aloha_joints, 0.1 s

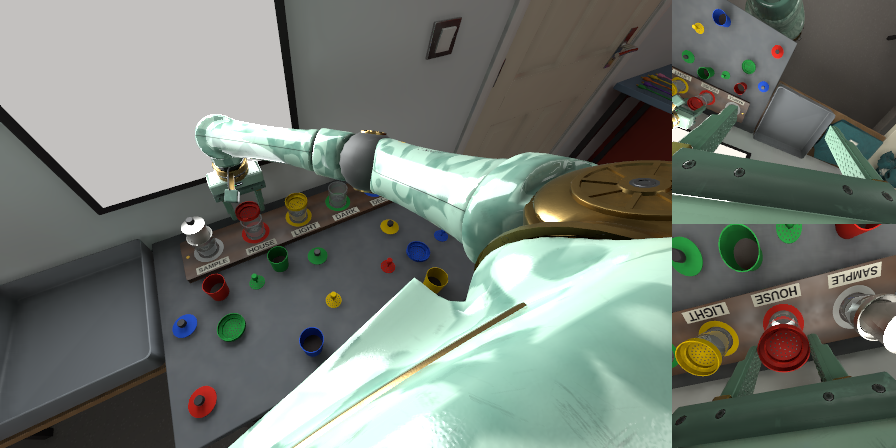R joints 65 18 -65 56 93 -105 80, 572 -182 111, 1 0 -100, 26 97 1, 58. L joints 139 34 -111 106 162 -107 98, 385 148 470, 0 0 -100, 0 100 0, 110. Torso joints 440. Base. Head -41 52. Camera 92 -50 630, 46 -41 -79, -66 -75 0
[2.434, 0.601, -1.939, 1.846, 2.825, -1.867, 1.703, 1.00, 1.135, 0.319, -1.126, 0.974, 1.616, -1.834, 1.402, 0.53, 0.440, 0.000, 0.000, 0.000, -0.721, 0.910]

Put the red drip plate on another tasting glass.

[2.434, 0.601, -1.939, 1.845, 2.825, -1.867, 1.703, 1.00, 1.131, 0.312, -1.126, 0.958, 1.605, -1.821, 1.388, 0.46, 0.440, 0.000, 0.000, 0.000, -0.719, 0.910]
